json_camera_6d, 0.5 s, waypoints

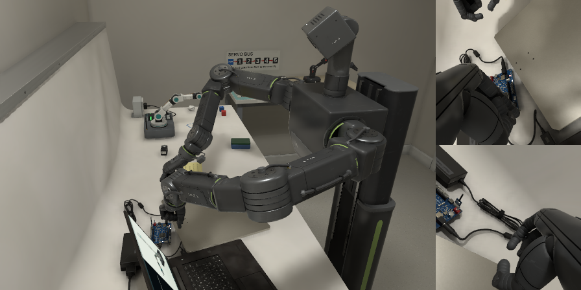R -161 146 1247, -3 92 40, -98 6 -21, 7, tips 15 25 91, 15 54 92, 6 36 61, -9 34 53, -18 33 48. L -118 244 1057, 9 95 31, 43 25 -87, 0, tips 18 -37 68, 15 -39 104, 5 -36 62, -8 -34 55, -18 -32 50. Base. Camera 1525, 1 -90 -44
{"right": {"position": [-0.161, 0.146, 1.247], "rotation": [0.217, 0.396, -0.892, -0.976, 0.056, -0.213], "gripper": 0.007, "thumb": [0.015, 0.025, 0.091], "index": [0.015, 0.054, 0.092], "middle": [0.006, 0.036, 0.061], "ring": [-0.009, 0.034, 0.053], "little": [-0.018, 0.033, 0.048]}, "left": {"position": [-0.118, 0.244, 1.057], "rotation": [0.900, -0.210, 0.382, 0.427, 0.247, -0.870], "gripper": 0.000, "thumb": [0.018, -0.037, 0.068], "index": [0.015, -0.039, 0.104], "middle": [0.005, -0.036, 0.062], "ring": [-0.008, -0.034, 0.055], "little": [-0.018, -0.032, 0.050]}, "base": [0.000, 0.000, 0.000]}

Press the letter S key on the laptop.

{"right": {"position": [-0.143, 0.074, 1.297], "rotation": [0.339, 0.406, -0.849, -0.941, 0.139, -0.309], "gripper": 0.007, "thumb": [0.015, 0.025, 0.091], "index": [0.014, 0.053, 0.092], "middle": [0.006, 0.036, 0.062], "ring": [-0.008, 0.034, 0.056], "little": [-0.018, 0.033, 0.049]}, "left": {"position": [-0.017, 0.278, 0.966], "rotation": [0.823, -0.263, 0.504, 0.554, 0.168, -0.816], "gripper": 0.000, "thumb": [0.018, -0.038, 0.068], "index": [0.015, -0.040, 0.105], "middle": [0.005, -0.036, 0.062], "ring": [-0.008, -0.033, 0.056], "little": [-0.018, -0.032, 0.050]}, "base": [0.000, 0.000, 0.000]}
